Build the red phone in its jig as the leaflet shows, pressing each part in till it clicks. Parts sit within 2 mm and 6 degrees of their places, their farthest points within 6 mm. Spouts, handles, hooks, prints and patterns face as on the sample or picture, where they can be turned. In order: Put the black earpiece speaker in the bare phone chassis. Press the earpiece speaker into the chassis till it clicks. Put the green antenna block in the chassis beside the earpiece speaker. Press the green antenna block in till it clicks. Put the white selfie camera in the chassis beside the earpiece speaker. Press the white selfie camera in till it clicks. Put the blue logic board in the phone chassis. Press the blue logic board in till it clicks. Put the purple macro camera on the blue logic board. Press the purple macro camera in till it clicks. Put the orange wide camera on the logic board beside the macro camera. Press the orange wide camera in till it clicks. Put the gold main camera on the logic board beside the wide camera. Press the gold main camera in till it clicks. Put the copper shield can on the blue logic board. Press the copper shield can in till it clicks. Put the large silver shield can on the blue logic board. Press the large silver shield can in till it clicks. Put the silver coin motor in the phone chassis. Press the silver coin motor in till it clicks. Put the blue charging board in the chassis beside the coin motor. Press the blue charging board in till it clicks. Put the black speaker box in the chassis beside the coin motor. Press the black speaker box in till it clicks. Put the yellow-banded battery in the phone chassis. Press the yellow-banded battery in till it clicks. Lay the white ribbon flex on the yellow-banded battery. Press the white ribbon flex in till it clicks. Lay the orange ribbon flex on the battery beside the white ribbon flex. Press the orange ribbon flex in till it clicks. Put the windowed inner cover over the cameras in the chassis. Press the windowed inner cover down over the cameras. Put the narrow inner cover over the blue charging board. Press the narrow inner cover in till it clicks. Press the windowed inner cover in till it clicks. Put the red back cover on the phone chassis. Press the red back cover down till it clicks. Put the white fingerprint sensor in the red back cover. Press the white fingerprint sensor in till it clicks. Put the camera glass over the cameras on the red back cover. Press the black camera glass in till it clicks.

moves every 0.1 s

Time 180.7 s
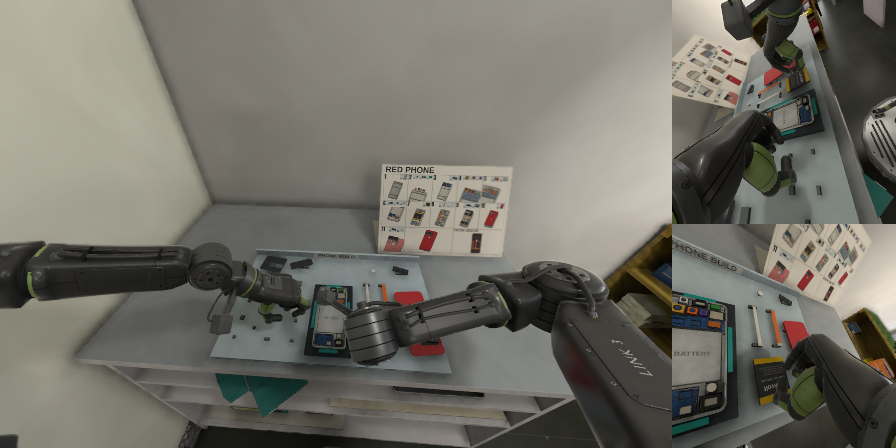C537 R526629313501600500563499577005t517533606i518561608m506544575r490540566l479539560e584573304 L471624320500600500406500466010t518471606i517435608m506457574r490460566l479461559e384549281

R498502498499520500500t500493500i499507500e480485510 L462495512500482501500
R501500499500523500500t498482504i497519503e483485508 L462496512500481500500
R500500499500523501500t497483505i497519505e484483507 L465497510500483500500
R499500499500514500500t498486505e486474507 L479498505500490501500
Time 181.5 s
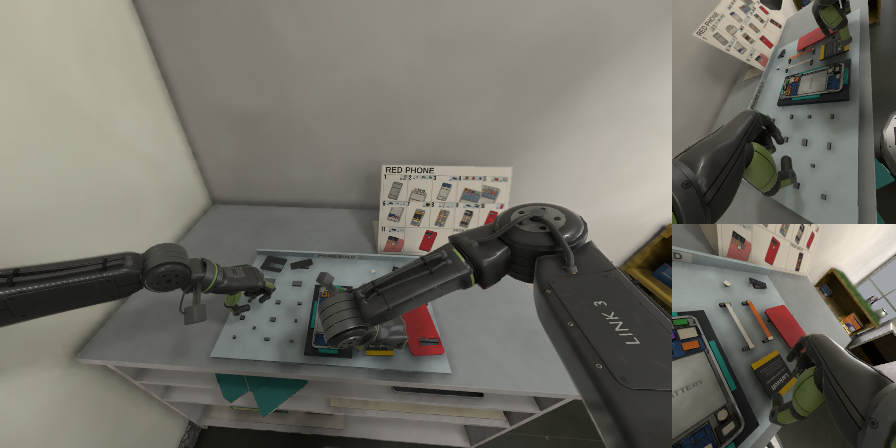C537 R525631313501600500587499549036t515512612i515582613m506544575r490540566l479539560e569550310 L452623325499600500420500440010t518471606i517435608m506457574r490460566l479461559e376551267

Re477460497
R500499498e476461495
Re473462492
R502500499499500500500e470465489
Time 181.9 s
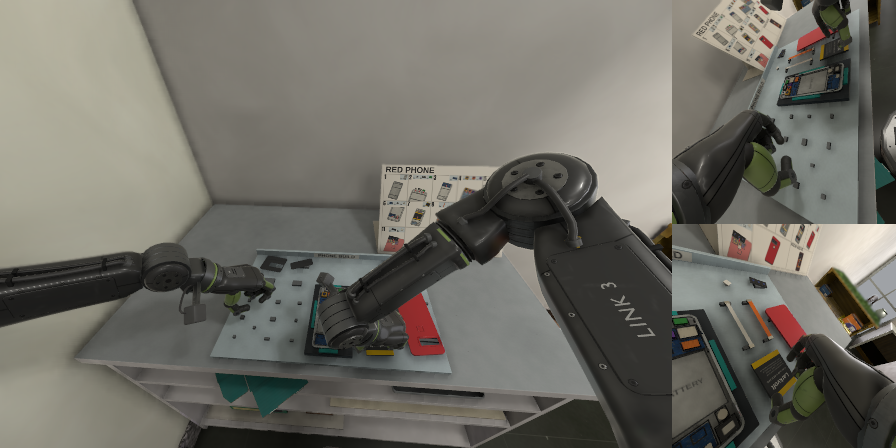C537 R525630313501600500587499549036t515512612i515582612m506544575r490540566l479539560e558533307 L452622325499600500420500440010t518471606i517435608m506457574r490460566l479461559e376551267

Re468467487
R501498499500504500500e477480491 L497498500500498500500t499506500i499494499
R500498499500510500500e495500500 L489499502500494500500
R500500497499514500500e481492493 L483499505500491500500
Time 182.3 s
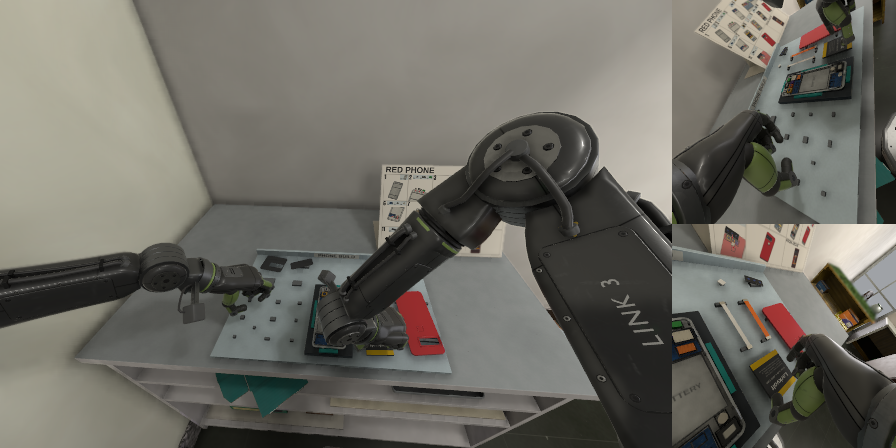C537 R525630313501600500590500543036t515512612i515582612m506544575r490540566l479539560e550525304 L450623326500600500422500437016t517475606i517431607m506457574r490460566l479461559e376552265

R502500499500517500500e463480484 L481499506500491500500i500499500
R500498500501519500500e468485486 L477499506500489500500
R500498499500521500500e478493491 L473499507500485500500
R501499499500519500500e484498494 L475500507500483500500
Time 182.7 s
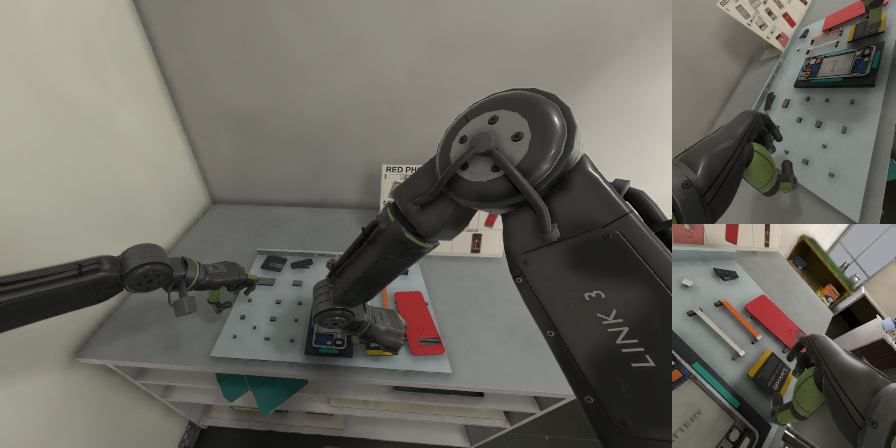C537 R525630313500600500599500516036t515512612i515582612m506544575r490540566l479539560e538519298 L440623329500600500435500424019t517476606i517430607m506457574r490460566l479461559e373553259

R502499500500513500500e490499496 L481501506500484500500
R501500500500506500500 L488501503500487501500
R501499499 L494501501500491501500
L499500500501495500500
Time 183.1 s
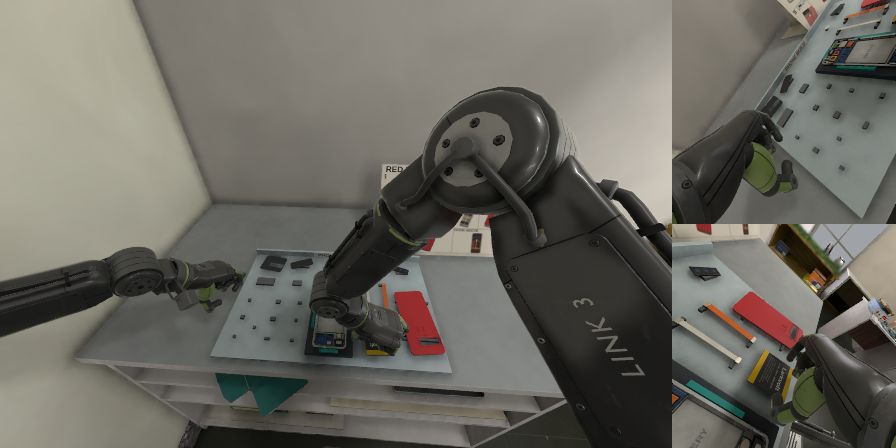C537 R525630313501600500600499504036t515512612i515582612m506544575r490540566l479539560e535518297 L433623331500600500451499413019t517476606i517430607m506457574r490460566l479461559e372554256

hold
hold
hold
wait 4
R502500498 L502499498
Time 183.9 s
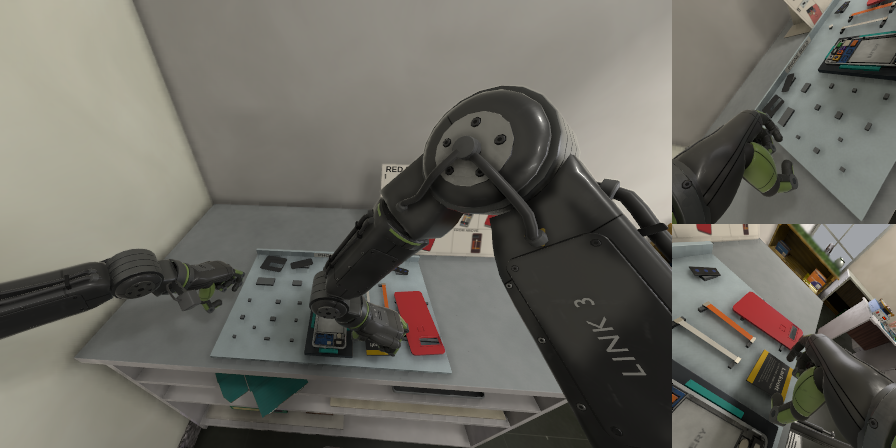C537 R525630313501600500600499504036t515512612i515582612m506544575r490540566l479539560e535518297 L433623331500600500452500412019t517476606i517430607m506457574r490460566l479461559e372555255

hold
L502499499
hold
hold
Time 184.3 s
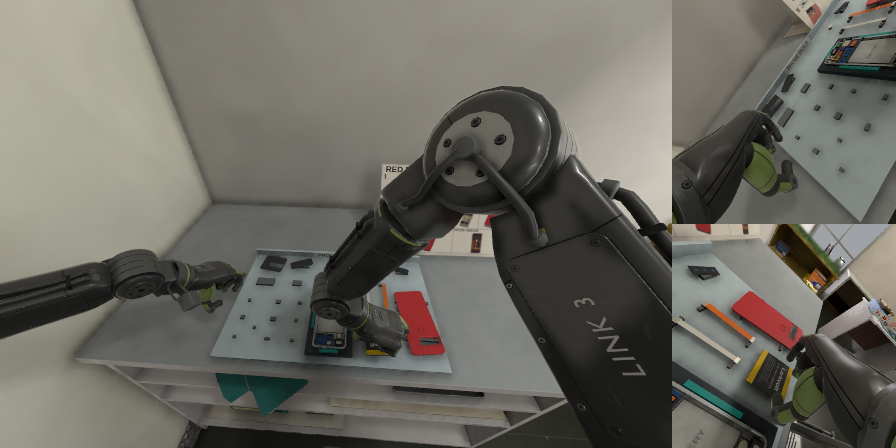C537 R526630313501600500600499504036t515512612i515582612m506544575r490540566l479539560e535518297 L434623331500600500452500412019t517476606i517430607m506457574r490460566l479461559e372555256

R501502502500501500500
R502504505500502500500
R502505505500502501500
R502506504500502501500
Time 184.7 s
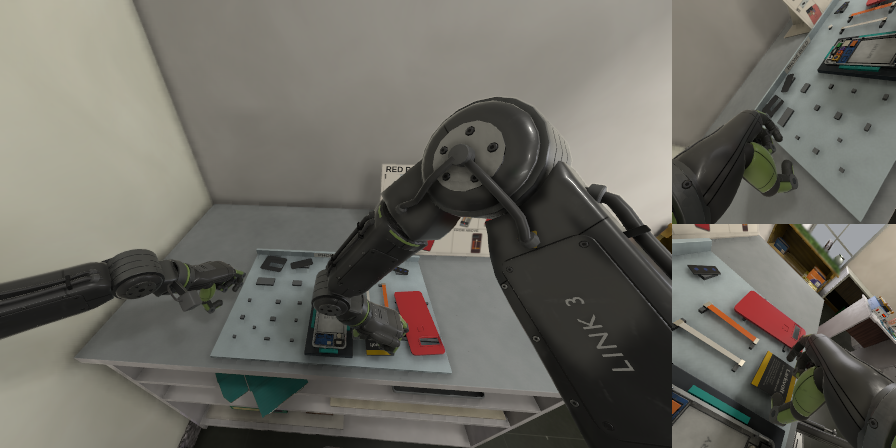C537 R526633315500600499600500501036t515512612i515582612m506544575r490540566l479539560e536520298 L434623331500600500452500412019t517476606i517430607m506457574r490460566l479461559e372555256

R502506502
R501505500e494504500
R501504499
R501502499
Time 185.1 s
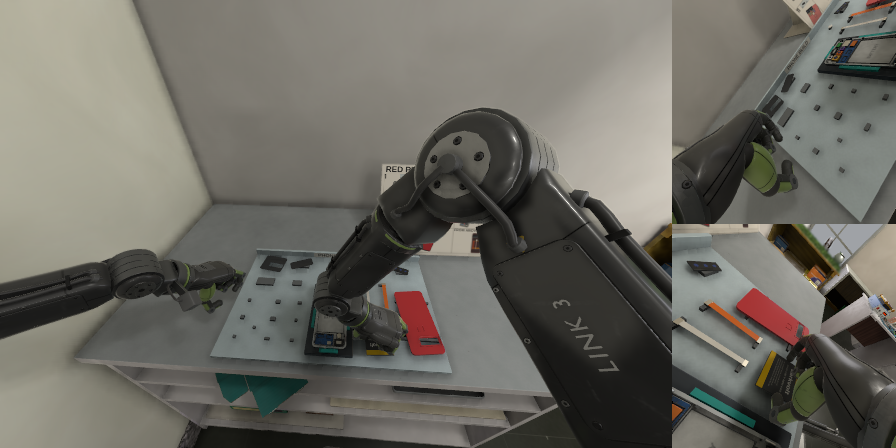C537 R526635316500600500600500501036t515512612i515581612m506544575r490540566l479539560e534522299 L434623331500600500452500412019t517476606i517430607m506457574r490460566l479461559e372555256

hold
Ri501495495
hold
Ri500499500
Rt500504499i500498502m500500499r500500499l500500499
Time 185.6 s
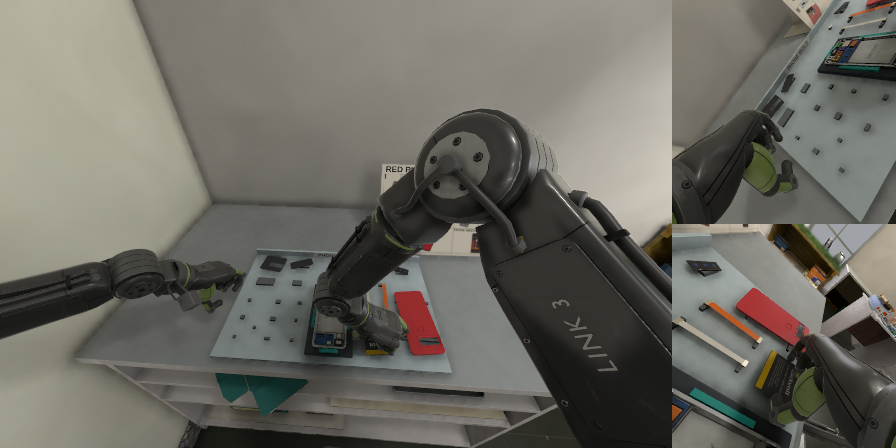C537 R526635316500600500600500501036t515511612i515581609m506544575r490540566l479539560e534522299 L434623331500600500452500412019t517476606i517430607m506457574r490460566l479461559e372555256

Rt500507499i500496502m500500497r500500497l500500498
Rt500506499l501500497
Ri500495499m500500497r500500497
Ri501494499m500500497r500500497l501501497
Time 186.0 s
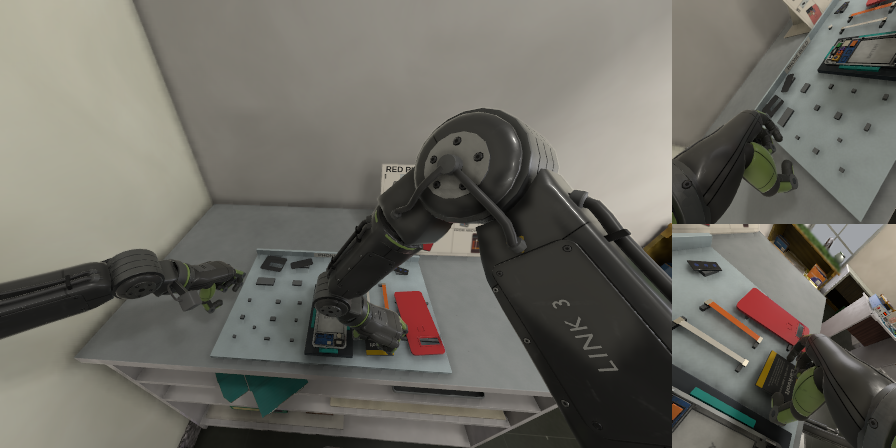C537 R526635316500600500600500501035t515513611i515581611m506544572r490540563l479539557e534522299 L434623331500600500452500412019t517476606i517430607m506457574r490460566l479461559e372555256

Rt500506499i501493498m500500497r500500497
Rt500507499i501492498m500500497r500500497l500500498
R501499499m500500497r500500497l500500498
R501497499
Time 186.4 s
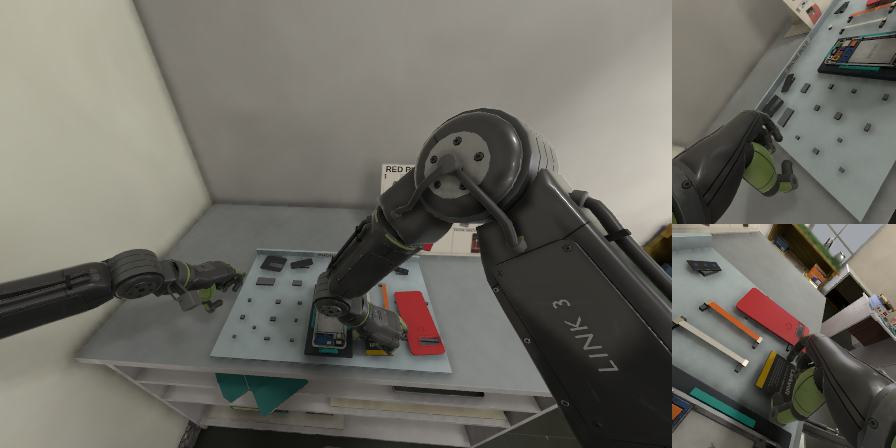C537 R526635315500600500600500501035t515512611i515581611m506544567r490540559l479539554e534522299 L434623331500600500452500412019t517476606i517430607m506457574r490460566l479461559e372555256

R501494499t500508499m500500497r500501497l500501498
R501492499
R501493499500495500500m500500497l500501498e507498501
R500495500500490500500e511500504
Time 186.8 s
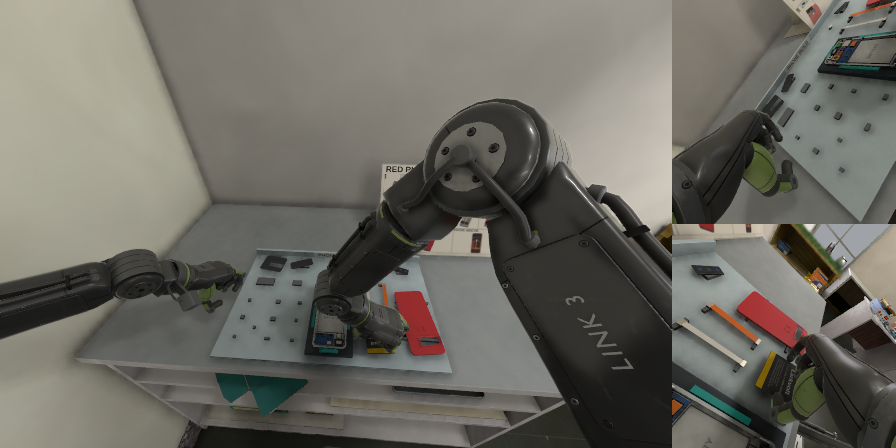C537 R526632315500600499600500506035t515513611i515581611m506544564r490541557l478541552e536521298 L434623331500600500452500412019t517476606i517430607m506457574r490460566l479461559e372555256

R499496500501485500500m500501498r499501499l500501499e514502505
R498496500501482500500e516504506
R497496501500481500500e517506507
R496496502500482500500r500502499e517507507
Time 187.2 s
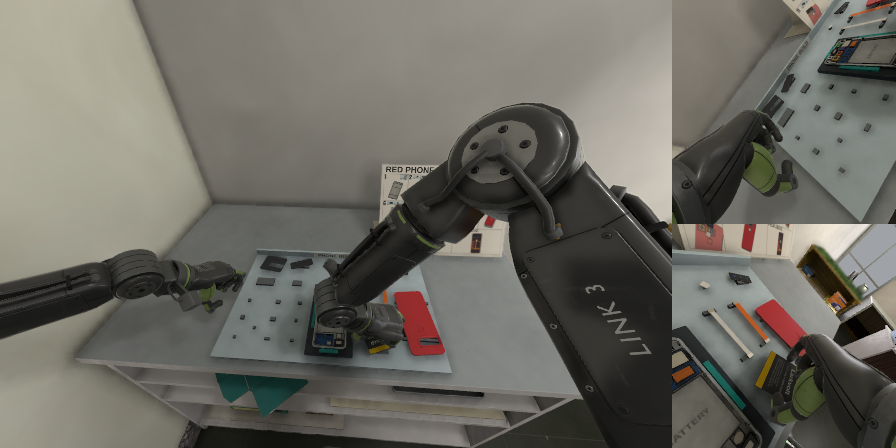C537 R525631316500600500595500532035t515513611i515581611m506545563r490542556l478541551e543522301 L434624331500600500452500412019t517476606i517430607m506457574r490460566l479461559e372555256

R495497502500482500500e517509507
R494497501500481501500e519511507
R494497501500481501500e520513507
R494497502501481500500e519514507
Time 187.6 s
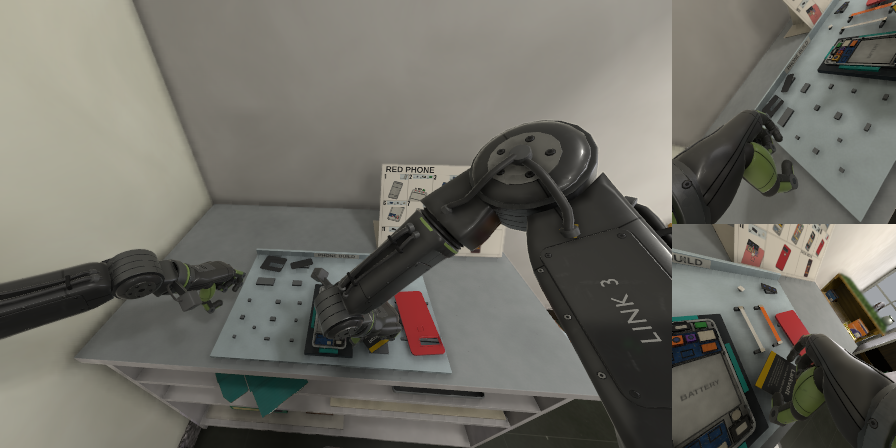C537 R522630317500600499582500557035t515513611i515581611m506545563r490543556l478541551e551526304 L434623331500600500452500412019t517476606i517430607m506457574r490460566l479461559e372555256

R494498502501481500500e520516507
R495498502500482500500e520516506
R495498501500482500500e521517505
R494498501501481501500e521518504
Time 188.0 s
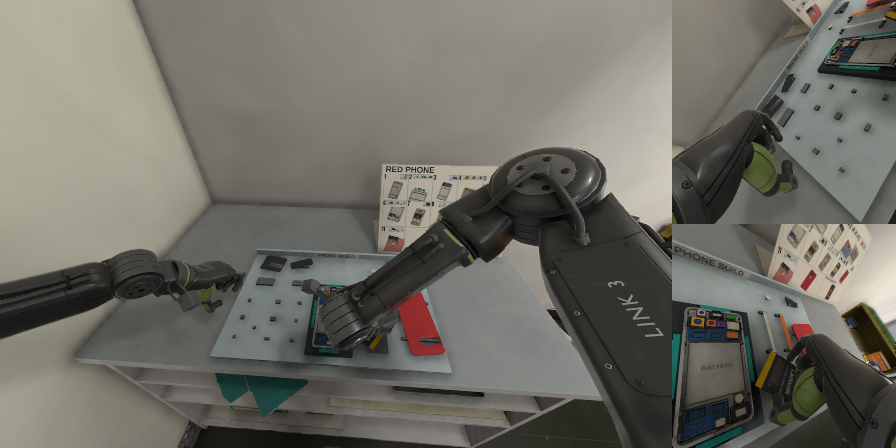C537 R519630318500600500563500578035t515513611i515581611m506545563r490543556l478541551e560533307 L434623331500600500452500412019t517476606i517430607m506457574r490460566l479461559e372555255

R494498502501481501500e522518503
R495498502500482500500e521519502
R495498502500482500500e521520501
R494498502500481500500e522520500
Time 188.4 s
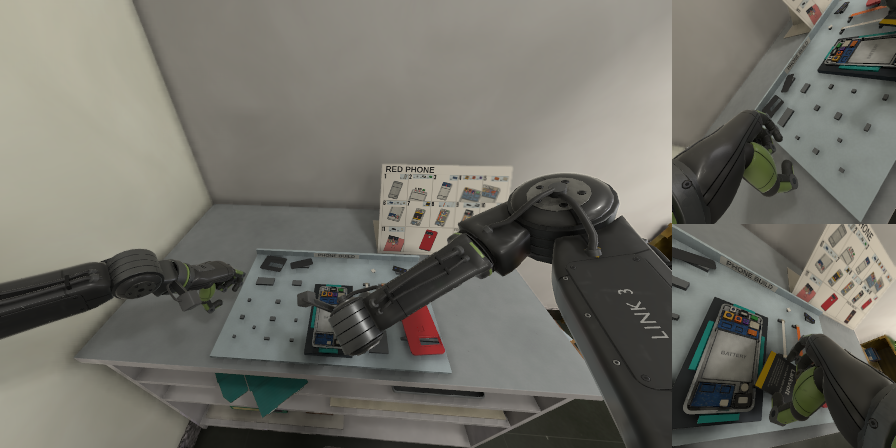C537 R516629320500600500539500592035t515513611i515581611m506545563r490543556l478541551e570542308 L434623331500600500452500412019t517476606i517430607m506457574r490460566l479461559e372555255

R494498502500481501500e519516498
R494499502501482501500
R495499502501482500500
R495498502500481500500
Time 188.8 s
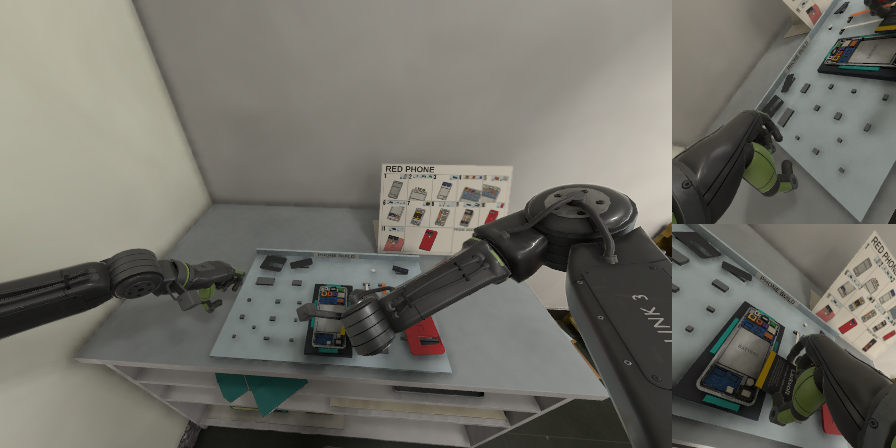C537 R513629321501600500511500599035t515513611i515581611m506545563r490543556l478541551e576545308 L434623331500600500452500412019t517476606i517430607m506457574r490460566l479461559e372555255

R494498501500481500500
R494499501500482501500
R495499502500482501500e508494496
R495498502500481500500e507492496
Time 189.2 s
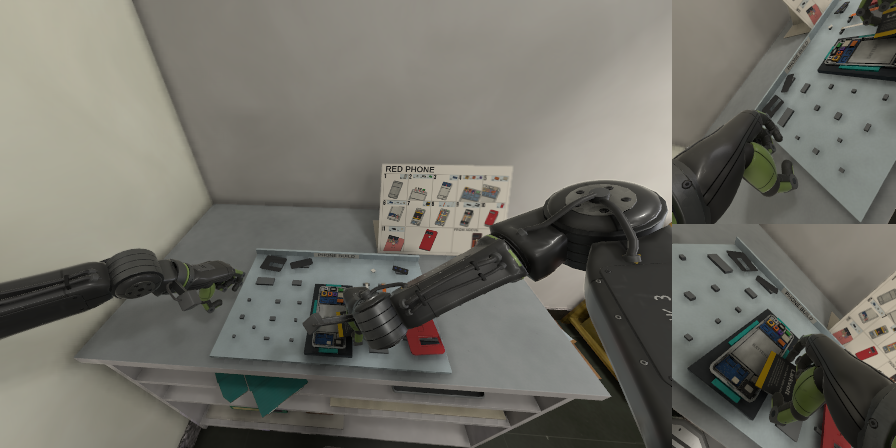C537 R510629322500600500483500599035t515513611i515581611m506545563r490543556l478541551e580543306 L433623331500600500452500412019t517476606i517430607m506457574r490460566l479461559e372555255

R494498502500481500500e507494497
R494499502500482500500e507496497
R494499502500482501500e506495497
R495499502500481501500e506494496
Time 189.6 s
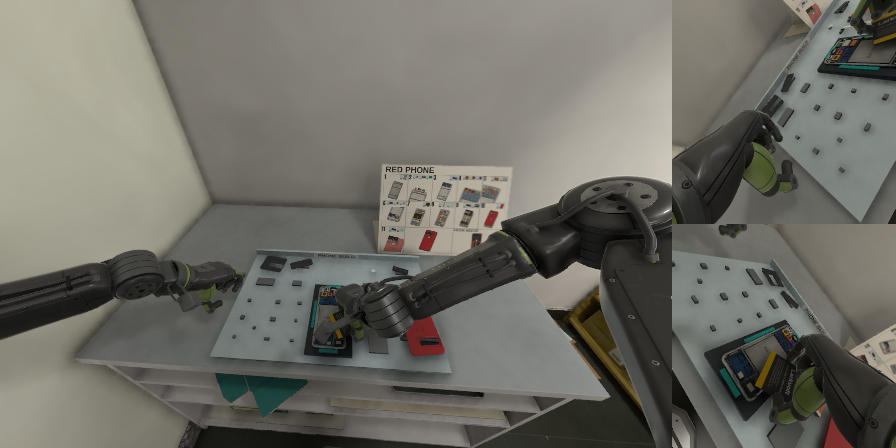C537 R507629323500600499456500590035t515513611i515581611m506545563r490543556l478541551e583541305 L433624331500600500452500412019t517476606i517430607m506457574r490460566l479461559e372555255

R495498503501481500500
R494499501500482500500
R494498502500482500500
R494499502500481501500
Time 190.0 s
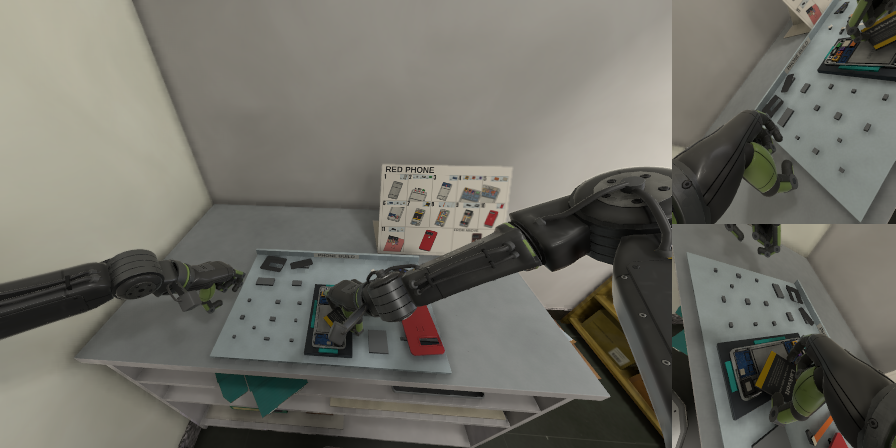C537 R505629324500600500433500574035t515513611i515581611m506545563r490543556l478541551e584537304 L433624331500600500452500412019t517476606i517430607m506457574r490460566l479461559e372555255

R494500501500481501500e493488499
R494499501500482500500
R494499502500482500500
R494500502500482500500
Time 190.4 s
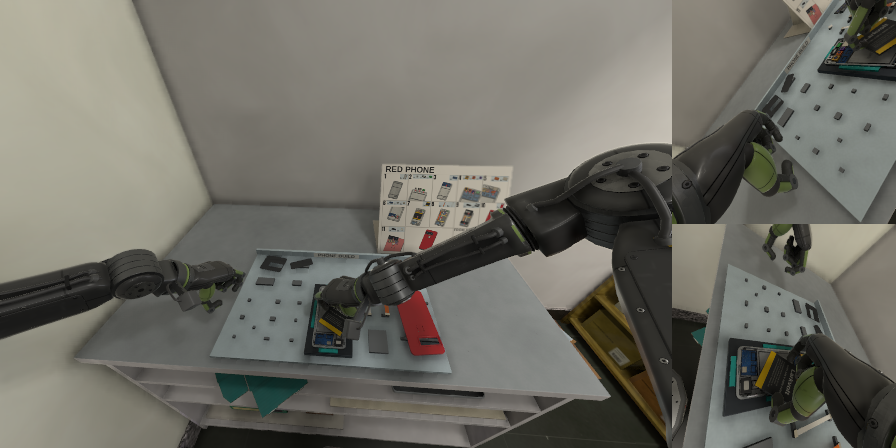C537 R502629325500600500415500552035t515513611i515581611m506545563r490543556l478541551e580531303 L433623331500600500452500412019t517476606i517430607m506457574r490460566l479461559e372555255

R494500501500481500500
R494500501500482500500
R495499502500484501500
R496499501500485501500e478491500
